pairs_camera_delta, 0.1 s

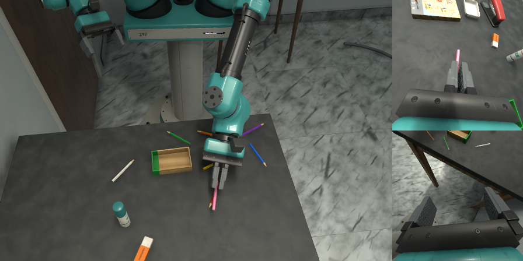R -277 -251 974, 44 90 5, -72 39 -57, 94. L 52 129 779, -18 98 -9, -98 -19 0, 6. Camera 1564, -1 -61 -79

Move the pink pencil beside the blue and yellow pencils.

R: position x=+0 y=+0 z=+0 | L: position x=+21 y=-15 z=+14 rotation rx=+0.5 ry=-4.6 rz=-7.3 grip=-6
